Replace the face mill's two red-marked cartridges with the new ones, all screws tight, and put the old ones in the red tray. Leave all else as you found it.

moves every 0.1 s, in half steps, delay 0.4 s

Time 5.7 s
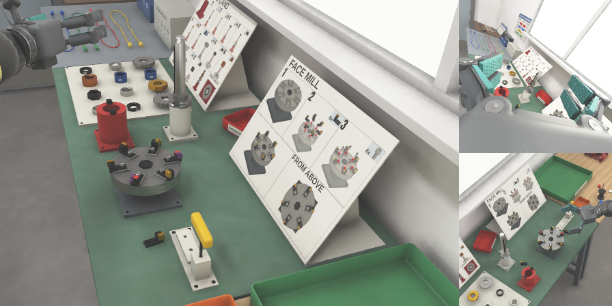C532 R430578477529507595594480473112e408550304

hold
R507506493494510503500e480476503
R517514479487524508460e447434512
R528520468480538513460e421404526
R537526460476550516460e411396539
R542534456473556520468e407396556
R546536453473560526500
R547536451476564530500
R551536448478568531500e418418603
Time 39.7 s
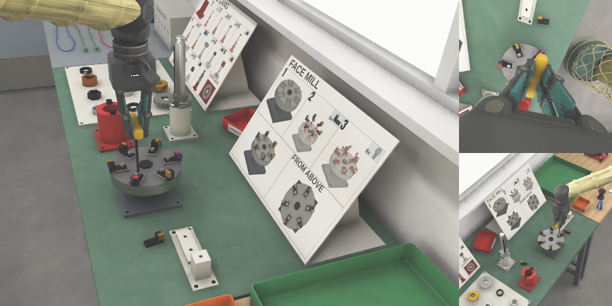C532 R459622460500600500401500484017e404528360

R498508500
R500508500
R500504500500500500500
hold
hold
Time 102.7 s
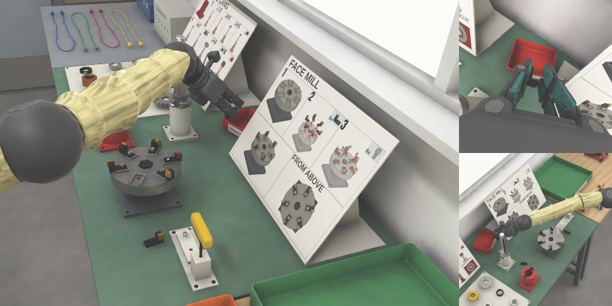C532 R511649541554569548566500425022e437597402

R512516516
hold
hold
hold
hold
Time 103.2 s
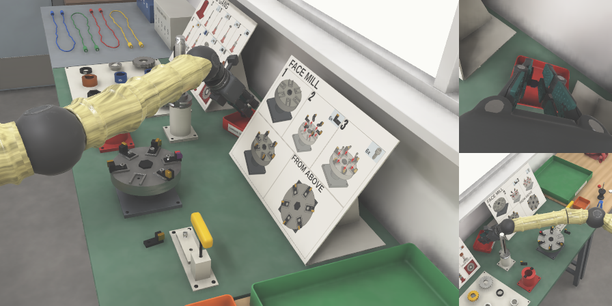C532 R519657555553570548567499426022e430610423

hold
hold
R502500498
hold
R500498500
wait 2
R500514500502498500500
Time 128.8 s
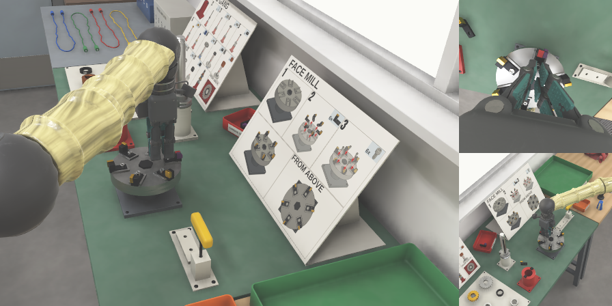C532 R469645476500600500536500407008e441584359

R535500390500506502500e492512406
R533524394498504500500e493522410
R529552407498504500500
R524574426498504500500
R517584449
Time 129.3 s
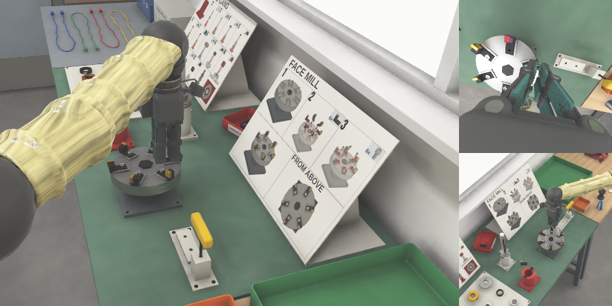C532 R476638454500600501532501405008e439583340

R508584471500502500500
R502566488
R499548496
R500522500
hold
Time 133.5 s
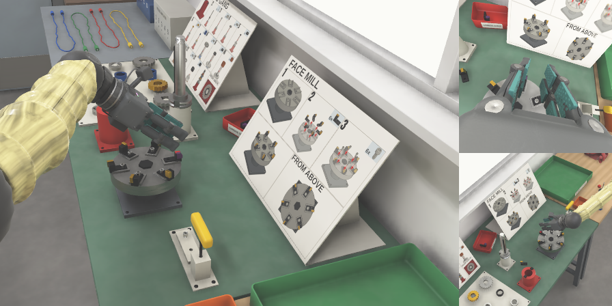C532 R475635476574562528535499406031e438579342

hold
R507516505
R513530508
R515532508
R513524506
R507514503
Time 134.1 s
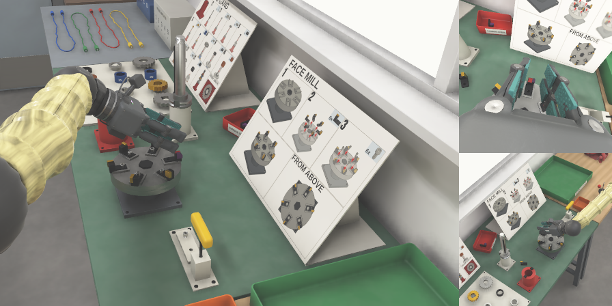C532 R475639478576558529536500407031e439581344

R502506502502500500470
hold
R500500500
hold
R500500502
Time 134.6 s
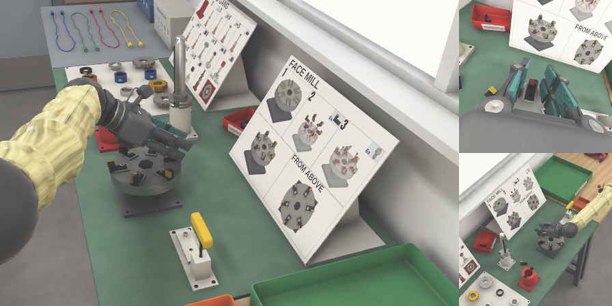C532 R478645480576558529536500407031e440584346

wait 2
R500496502
R500490502
R498480500
R499476504
R510478527498500502500
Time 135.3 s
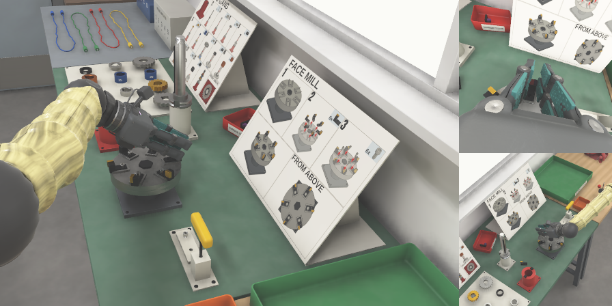C532 R478645479576558529536500407016e440584346

R522486557497500507500
R532498584495498509500
R539510599495498509500
R543522603497498508500
R547534602499496506500
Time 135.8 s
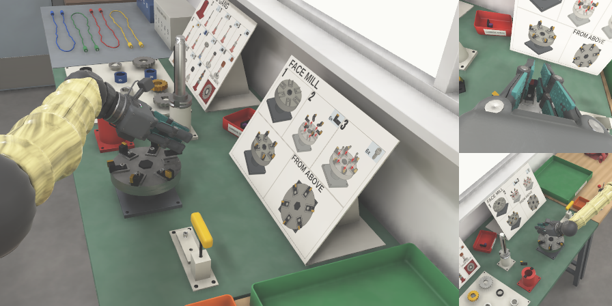C532 R480640484575559529536500407016e440582352

R553534599501496504500
R558528597500496502500
R562520596500496500500
R568516593
R579512584502498498500
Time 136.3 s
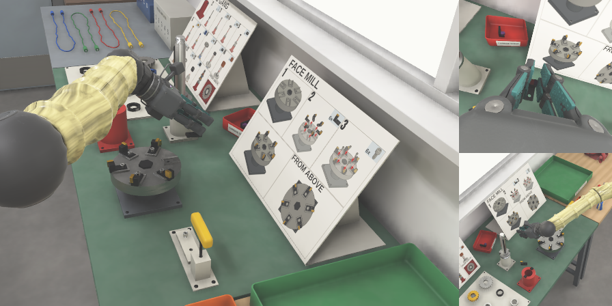C532 R492646510570566528538500407016e440588379

R585514573502498498500
R584518561502500498500
R574518550502502498500
R558514536
R540512525500502498500
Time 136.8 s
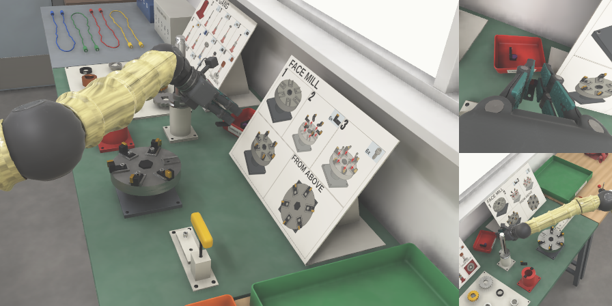C532 R512651535568567529540500408016e435600408

R520506511500502498500
hold
R500498498
hold
hold
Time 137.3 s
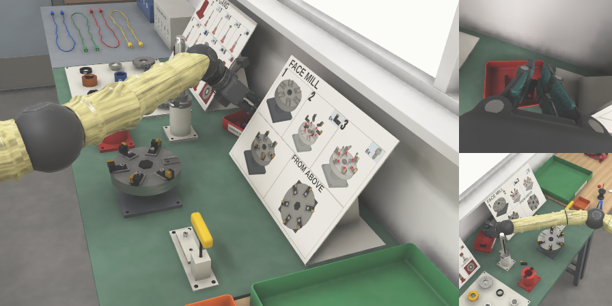C532 R528655546568568528538500408015e428610427

R500500500
hold
hold
R500500500
hold
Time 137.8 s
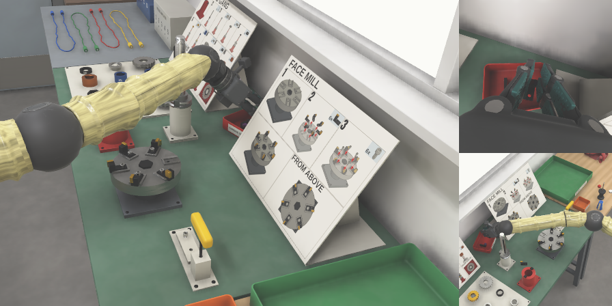C532 R528655546569567528538500408016e428610426

hold
R500514500
R500530500
R500536500
R500532498
R498522498
R498516500
R500510500
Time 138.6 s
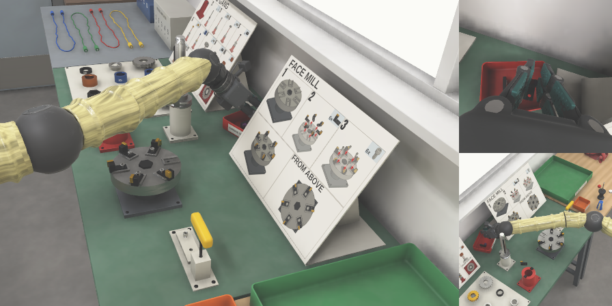C532 R528660546569567528538500408016e428613427

R500504500
hold
hold
R498500500500500500510
R500500500500500500507
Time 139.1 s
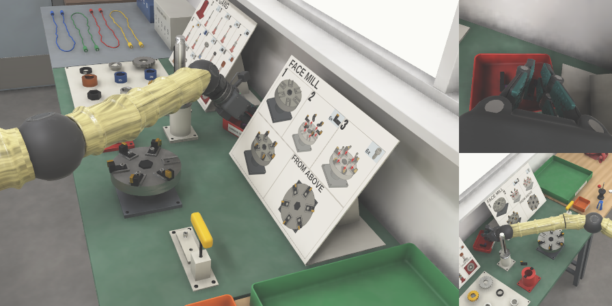C532 R528665546569567528538500408015e428615426

hold
hold
R498500500
hold
hold
hold
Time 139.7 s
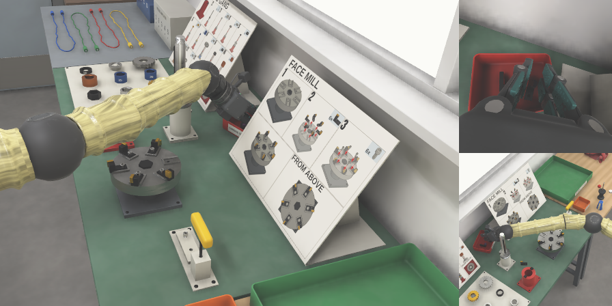C532 R528665546569567528538500408023e428615427

R500488500
R500474500
R500462500
R496458499
R474456488500494500500
R450460473500488500505
R430464460500482500500e545454390
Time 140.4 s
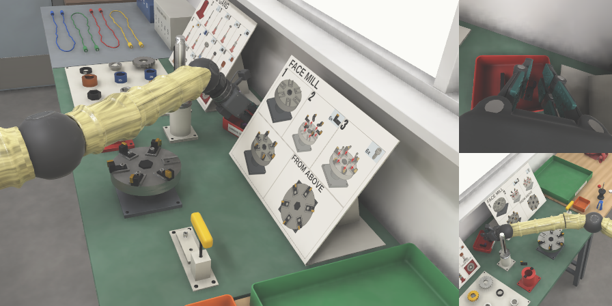C532 R528662546569567528538500408023e428613426

R415474456500478500500e542458383
R402480452500474500500
R391484447500472502500
R383488446500470502500
R381494448500470502500
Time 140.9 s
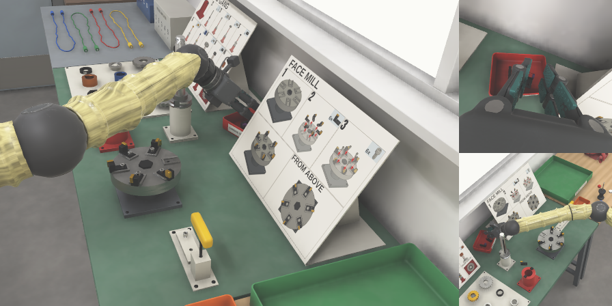C532 R514650539565566537549500413028e437601404

R380504453498470502500
R381512459498470502500
R389526472500472502500e508508442
R401540484500476502500e507518465
R425548501498484502500e507524491
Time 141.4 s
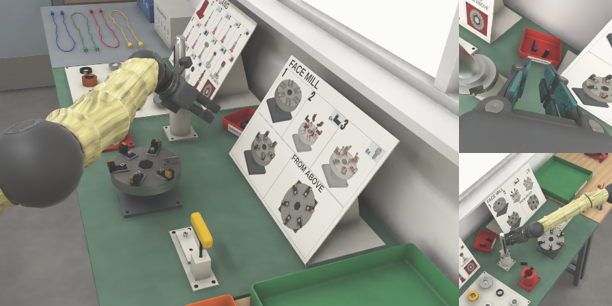C532 R482648524554565553571499429028e442592376

R455546513498490502500e505526509
R480532513e504518512
R493514505e501508506
hold
hold
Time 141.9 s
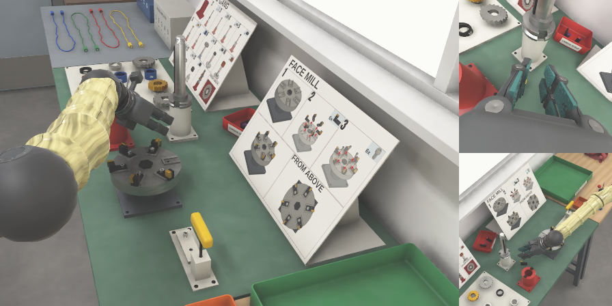C532 R459657522543566562582500443028e444596369

R500502502
R505516507500502500500
R508530513
R506532513
R505524509
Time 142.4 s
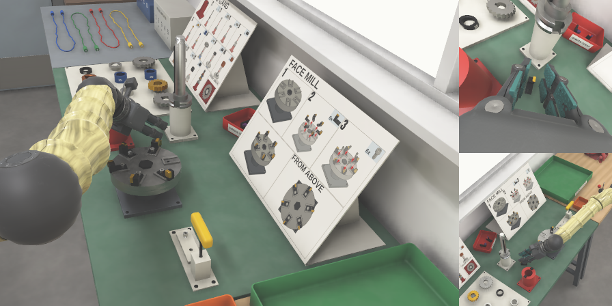C532 R459659522542566562583500444028e444597369

R503514506
R501508504502502500472
R500504502
R500500500500500500500
hold
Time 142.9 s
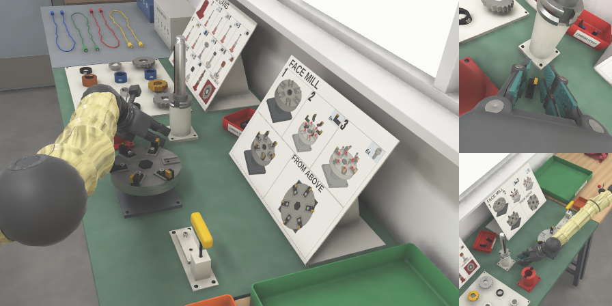C532 R460666525543566562582500443028e445601373

hold
hold
R500490500
R500478498
R501452494500502500500
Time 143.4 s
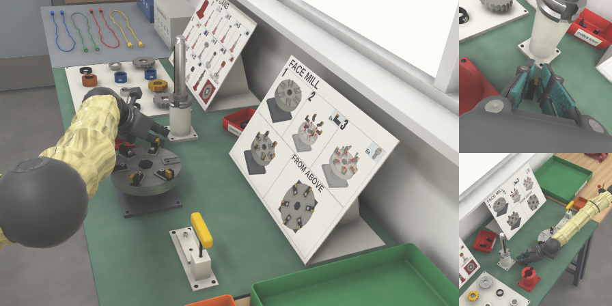C532 R460667525543566562582500442015e445602373

R506426483500506500500
R514408460498514500500
R525402436498524500500
R536410416500532500500
R541428403500538500500e489460439
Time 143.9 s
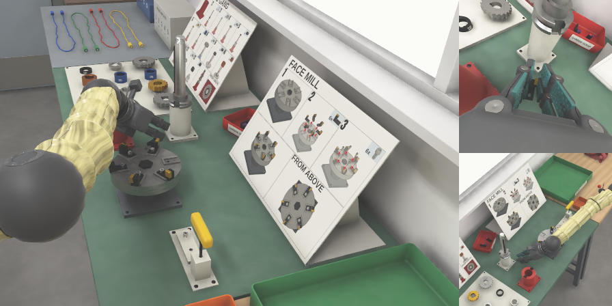C532 R462654522545566560580500440015e444596371

R545448392498542500500
R548468388498542500500
R546498396500540500500
R540524411498536498500
R526542442498524498500
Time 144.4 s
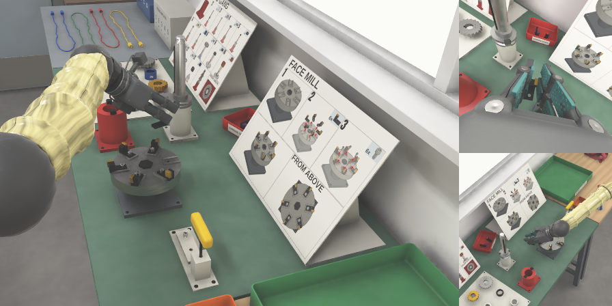C532 R471635500560566545559501419015e440583355

R512546472498512500500
R505530491500506500500
R502510500500502500500
R498500500
hold
